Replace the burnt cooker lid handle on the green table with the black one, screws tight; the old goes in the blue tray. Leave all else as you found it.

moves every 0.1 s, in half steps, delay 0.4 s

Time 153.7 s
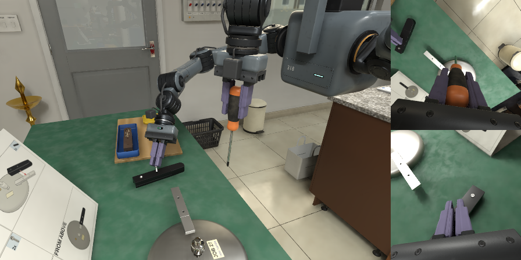C528 R468616403482571432403500525007e509557519 L522559371495600498580503440030e599484364

R502510499
R500510500
R500512500
R500512500
R500510500
R500508500
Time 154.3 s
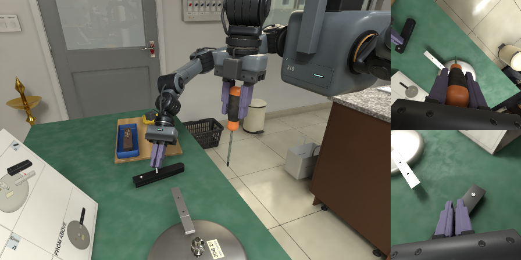C528 R468618403483571431403501524007e509559519 L522559371495600498580503440030e599484364

R500506500
hold
hold
hold
R500500500500500500511
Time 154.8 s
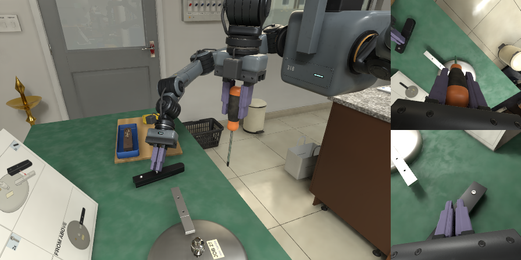C528 R468621403483571431403501524007e510560518 L522559371495600498580503440030e599484364

hold
hold
hold
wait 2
R498496501
R498490501
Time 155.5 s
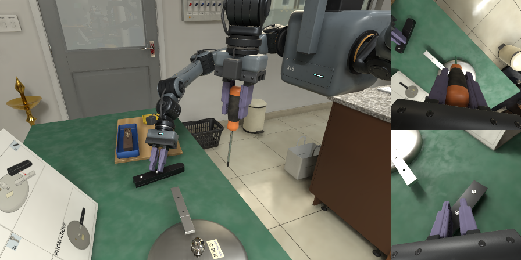C528 R468622403483571431403501524018e510560518 L522559371495600498580503440030e599484364

R503482501500506500539
R508476503500516500500
R515478508500526500500
R521486516500538500500
R526492521500550500500
R531496522500556500500
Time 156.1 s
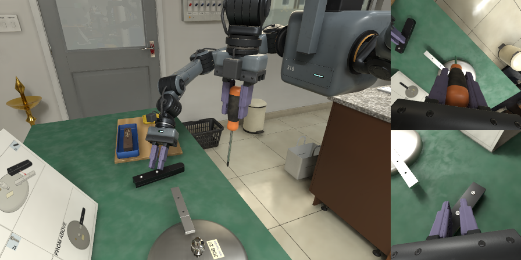C528 R469618404479571432405501530018e509559520 L522559371495600498580503440030e599484364

R531498522500556500500
R531498522502554499500
R527498518503546501500
R520498513501534502500
R513500507500522500500
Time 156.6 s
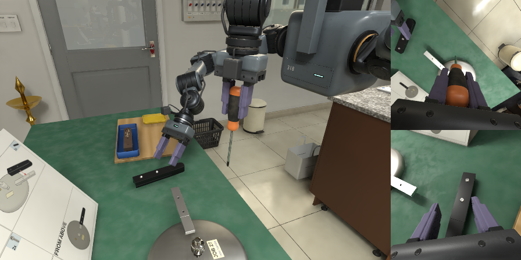C528 R476615409451571449428501569057e511564522 L522559371495600498580503440030e599484364

R505502506
hold
R500500500
hold
hold
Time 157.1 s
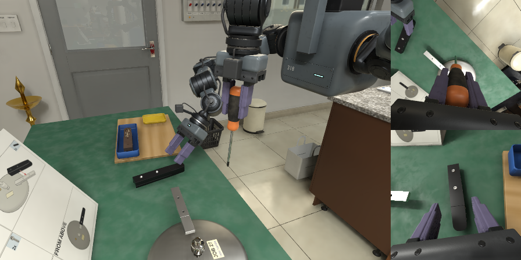C528 R481615413439571464450501587057e513568515 L522559371495600498580503440030e599484364

hold
R495508498500502500500
R490516494501502502490
R488526490501502502500
R486532489500502500500
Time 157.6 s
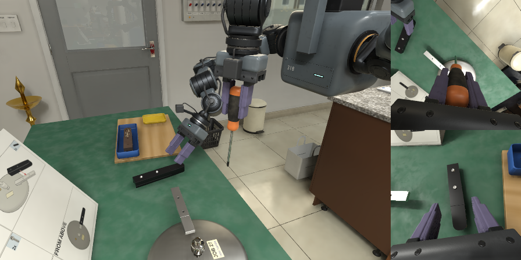C528 R481615413439571464450501587057e514568514 L522559371495600498580503440030e599484364

R487536493
R491532496
R496524496500500500500
R497516499
hold
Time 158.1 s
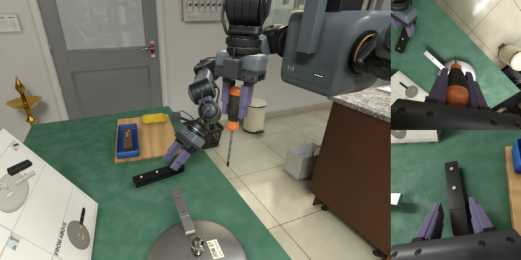C528 R478622411438571466452500588047e514569513 L522559371495600498580503440030e599484364

R500502500
hold
R500500500500500500460
R500500500500500500460
R500500500500500500460
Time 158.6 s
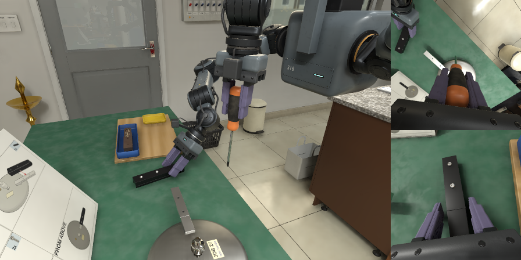C528 R477626410438571466452500588047e514569512 L522559371495600498580503440030e599484364

R500500500
hold
R500500500500500500460
hold
hold
hold
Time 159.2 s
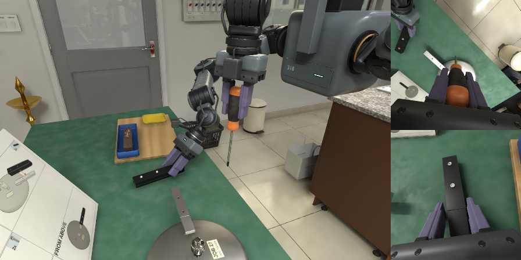C528 R477626410438571466452500588032e514569512 L522559371495600498580503440030e599484364

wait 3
R500492500
R500484500
R499470498
R502458495500496500500
R506448486500482500500
R512446479500470500500
R520454468500456500500
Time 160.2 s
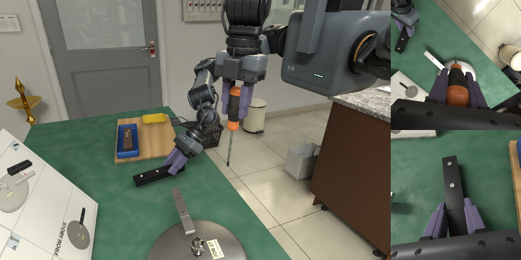C528 R477624410438571466452500588032e514568512 L522559371495600498580503440030e599484364

R524464459500446500500e488478521
R530476456498440501500
R531486455498438501500
R530494458500436500500
R532498457499436498500
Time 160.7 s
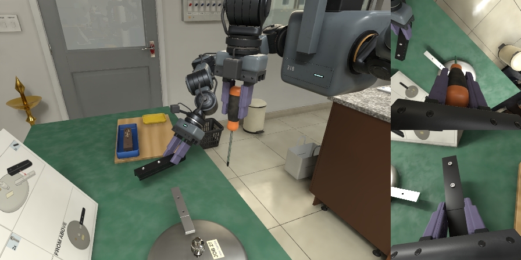C528 R481611404450571451429499571032e511562515 L522559371495600498580503440030e599484363

R533500459499436498500
R532500462500438500500
R530502465498444501500
R524502472497452499500
R518502482500464500500
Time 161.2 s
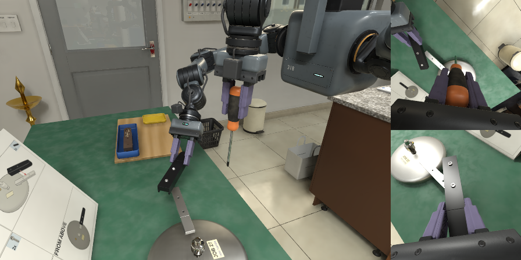C528 R489609392487571431402500518032e510557513 L522559371495600498580503440030e599484363

R510500488500478500500
R504498494
R502500499500498500500
hold
hold
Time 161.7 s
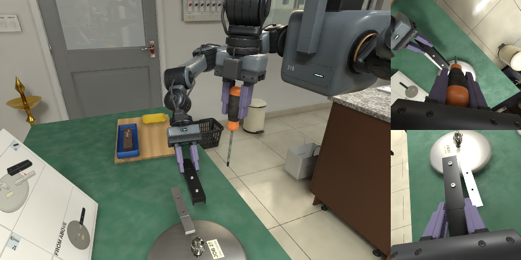C528 R496609384519571432404500473032e513551499 L522559371495600498580503440030e599484363

R489500496500500504500
R477500494499500512500
R463502489501500520500
R456506488501500524500
R466510490499500521500
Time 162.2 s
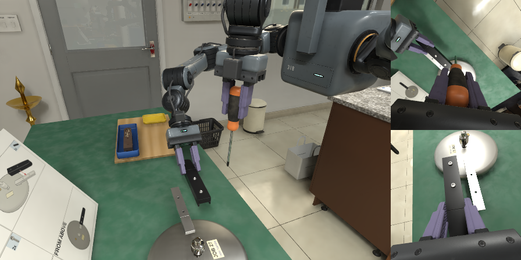C528 R496609384520571433404500471032e513550498 L522559371495600498580503440030e599484363

R479514495499500516500
R492512497498500510500
R497510499500500504500
R500512500
R499512498
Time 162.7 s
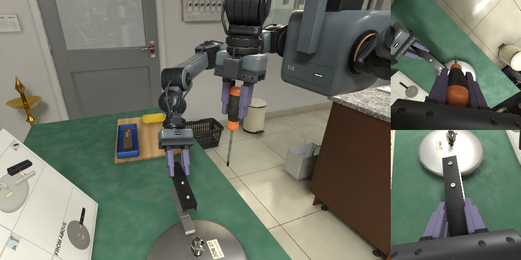C528 R487611382507574433406483470032e514548495 L522559371495600498580503440030e599484363

R497510499
R495504498
R493500499499500498500
R493498499500500496500
R493500499504500487500
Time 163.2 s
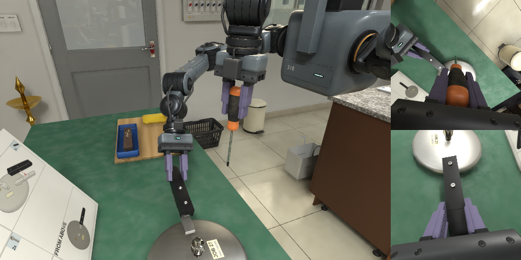C528 R486615381505574433407479470032e515550495 L522559371495600498580503440030e599484363

R494502496507502479500
R496504497506504477500
R497504499504504480500
R496506502498502487500
R498506501496500496500
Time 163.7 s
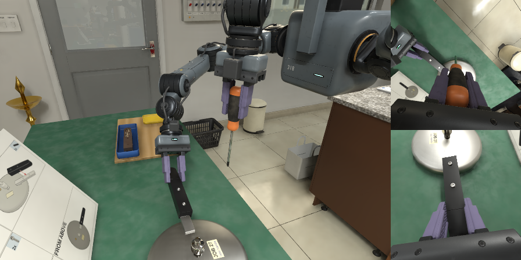C528 R485615381511575435406488469032e519548487 L522559371495600498580503440030e599484363

R498508501494500496500
R498506501493500499500
R499504498496500500500
R500502496
R502502495
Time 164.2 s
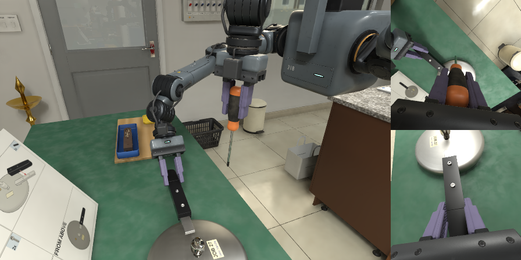C528 R485617381520573434404500471032e523549481 L522559371495600498580503440030e599484363

R501504497
hold
hold
hold
L488502499
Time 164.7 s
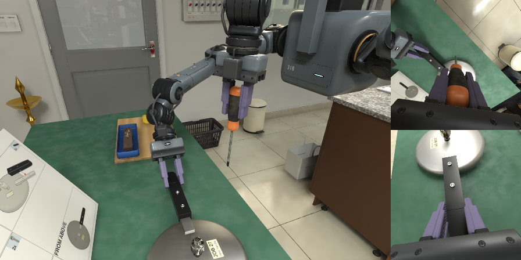C528 R485618380521571433404500471032e523550481 L522559371495600498580503440030e599484363

L474504502
L453508504
L434512502
L418516501
L410518503
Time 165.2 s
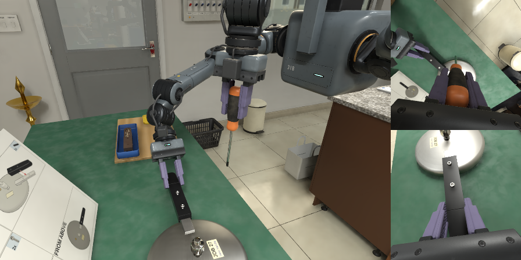C528 R485618380521571432404500471032e523550481 L520559371495600498580503440030e596485365

L417522504
L429526502
L451532500
L471536501e477526521
L488532499
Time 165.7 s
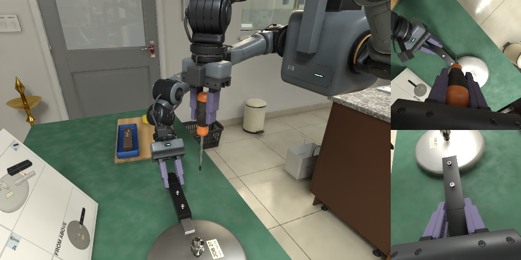C528 R485618380521571432404500471032e523550481 L499563372496600498580503440030e575493381

L497524499
L499514498
hold
L500500500
hold
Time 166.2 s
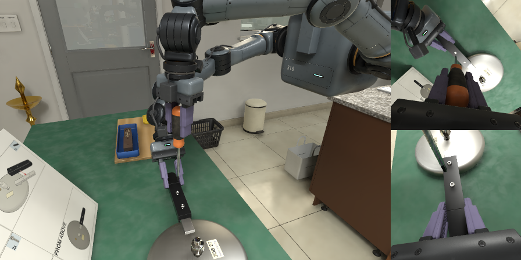C528 R485618380521571432404500471032e523551481 L490572372495600498580503440030e569500387

hold
L500514500
L500526500
L499526498
L497520499e497518490
L498518501e497518490
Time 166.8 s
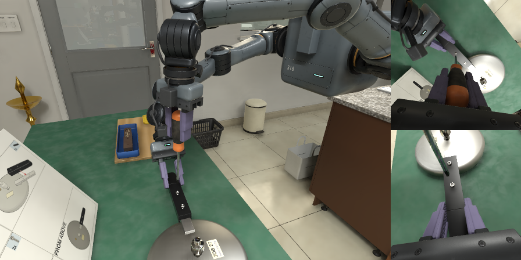C528 R485618380521571432404500471032e523551481 L490575372495600498580503440030e569501386

L499516498500506500500
L499512498497546499500
L499506498495588498500
L500506500495604498500e508490498
L502504499495608498500e504498496
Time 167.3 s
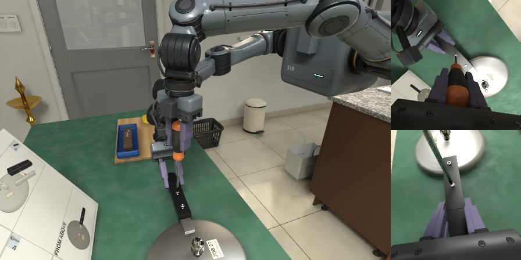C528 R485618380521571432404500471032e523550481 L489580372495600498579503438030e568505383

L501504497495608498500
L499504498495608498500e500500500
L499504498493610499500e497504499
L497504499493610499500e498504501
L497504499493608499500e498504501
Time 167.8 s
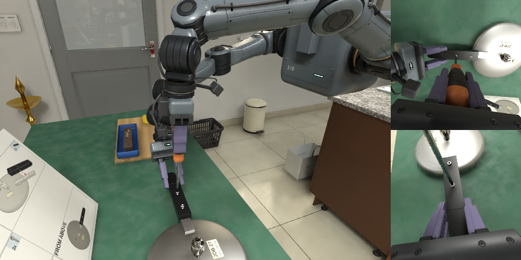C528 R485618380521571432404500471032e523550481 L489581371495600499496499400030e569503384

L497504499493608499500e499502498
L497504499493608499500e499502498
L497504499495608498500e500504500
L497504499495610498500e500504500
L498504501493610499500e501502497
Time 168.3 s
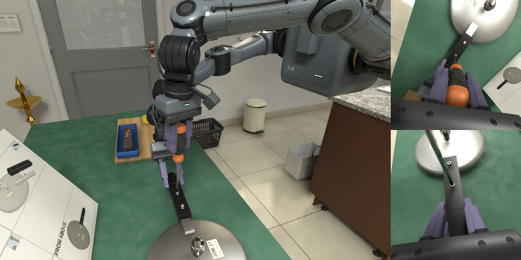C528 R485618380521571432404500471032e523550481 L489581371495600498411495454030e568503384

L498504501493608499500
L498504501495608498500e504498498
L498504501495608498500e501504497
L498504501495608498500e501504497
L500504500496610500500e501502493
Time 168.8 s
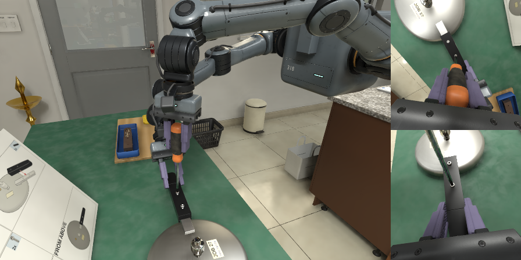C528 R485618380521571432404500471032e523551481 L489581371495600498416497554030e568503385

L501504502496610500500e503500492
L501504502495608498500e504502494
L501504502495608498500e501502497
L500504500495610498500e502502495
L501504502495602498500e501500497
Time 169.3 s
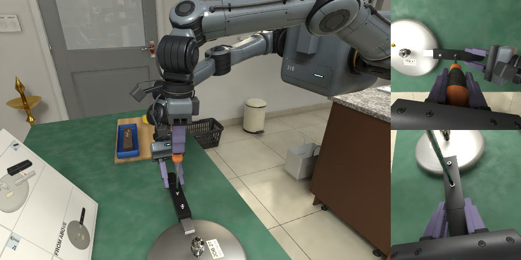C528 R485618380521571432404500471032e523550481 L489581372495600498504502600030e568503385

L500504500497562499500
hold
hold
hold
L500496500500494500500
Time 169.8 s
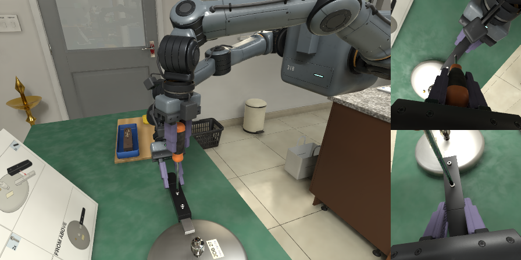C528 R485618380521571432404500471032e523551481 L489581372495600498580505560030e568503385

L500488500501480502500
L500488500503446501500
L499494498505412502500
L498500501505396502500
L501500497504394500500e496510502
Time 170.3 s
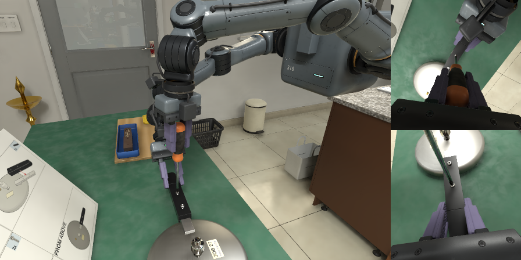C528 R485618380521571432404500471032e523551481 L489580372495600498576505564030e568503384

L499500498505394502500e499498503
L499500498504394503500e500498500
L499500498505394502500e500498500
L499498498505394502500
L501498497505394502500e500502500
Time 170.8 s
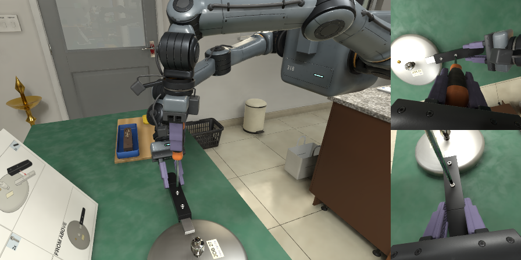C528 R485618380521571432404500471032e523551481 L489579372495600499491501600030e567506384

L502500499505394502500e505494497
L502500499505394502500e503496496
L502500499505394502500e501500497
L502500499505394502500e502496499
L502500499505394502500e502498499
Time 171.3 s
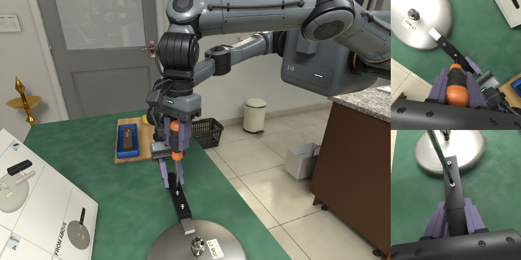C528 R485618380521571432404500471032e523551481 L489579371495600498410496544030e567506384

L500498500505394502500e503502496
L501498502505394502500e501500497
L501500502505394502500e501500497
L501500502505392502500e502500499
L502500499505394502500e502498499
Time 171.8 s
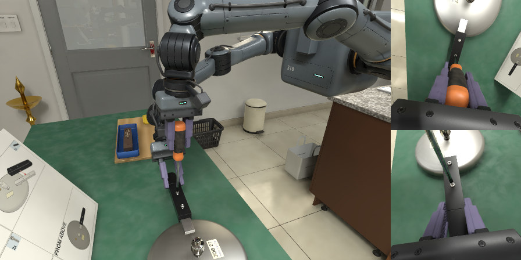C528 R485618380521571432404500471032e523551481 L489579371495600498416495446030e567506384

L500500500505394502500e502498499
L501500502505392502500e502498499
L501500502505394502500e502500499
L498498501506394504500
L498498501505400502500
